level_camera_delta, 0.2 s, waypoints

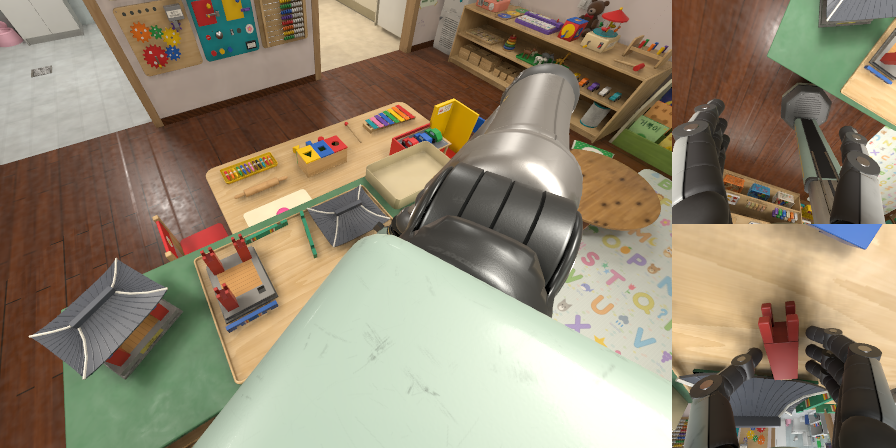R 127 803 487, -28 94 20, -61 -2 -79, 50, tips 0 -35 145, 23 33 146, 0 33 147, -23 33 147. L -442 392 -93, 0 100 0, 57 0 82, 126, tips 0 76 145, 23 -74 147, 0 -74 147, -23 -74 147. Base. Head -55 53. Camera 835, 0 80 60, 100 0 0

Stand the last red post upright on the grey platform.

R500500500500500500499t500501500i500498500m500498500r500498500 L500500500 B500500500
